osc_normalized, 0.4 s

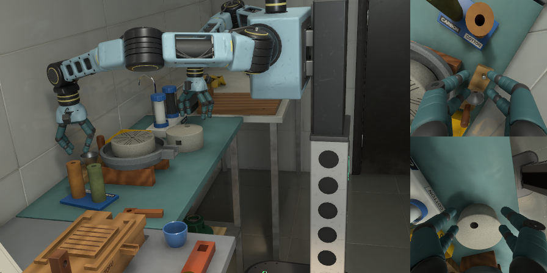R 367 -108 900, 3 9 -100, -95 30 0, 76, tips 19 -46 131, 19 46 131, -19 46 131, -19 -46 131. L 586 306 921, 0 -3 -100, 91 41 -1, 28, tips 19 22 131, 19 -22 131, -19 -23 132, -19 23 132. Base. Camera -179 1368 1367, 31 -89 -33, -95 -31 -7

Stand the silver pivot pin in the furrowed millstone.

[-0.008, -0.021, -0.017, 0.001, 0.001, -0.006, -0.36, 0.000, 0.000, 0.000, 0.000, 0.000, 0.000, 0.000, 0.000, 0.000, 0.000, 0.000, 0.000, 0.061, -0.013, -0.151, 0.032, 0.013, 0.096, 0.54, 0.000, -0.003, -0.003, 0.000, -0.001, 0.002, 0.000, 0.004, -0.001, 0.000, -0.002, 0.002, 0.000, 0.000, 0.000]
